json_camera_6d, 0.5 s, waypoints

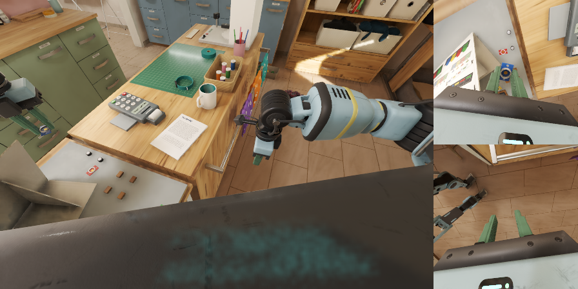R 139 39 558, 0 59 81, 27 -78 57, 38. L -486 -49 458, 0 58 82, 82 -47 33, 23. Base. Head -9 54. Camera 598, 0 -59 -81
{"right": {"position": [0.139, 0.039, 0.558], "rotation": [-0.963, -0.220, 0.157, 0.270, -0.778, 0.568], "gripper": 0.038}, "left": {"position": [-0.486, -0.049, 0.458], "rotation": [-0.578, -0.666, 0.472, 0.816, -0.474, 0.331], "gripper": 0.023}, "base": [0.000, 0.000, 0.000], "head": [-0.157, 0.944]}

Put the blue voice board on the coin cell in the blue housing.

{"right": {"position": [0.139, 0.039, 0.558], "rotation": [-0.963, -0.220, 0.156, 0.270, -0.778, 0.568], "gripper": 0.038}, "left": {"position": [-0.386, -0.024, 0.481], "rotation": [-0.253, -0.789, 0.560, 0.968, -0.210, 0.140], "gripper": 0.013}, "base": [0.000, 0.000, 0.000], "head": [-0.157, 0.944]}
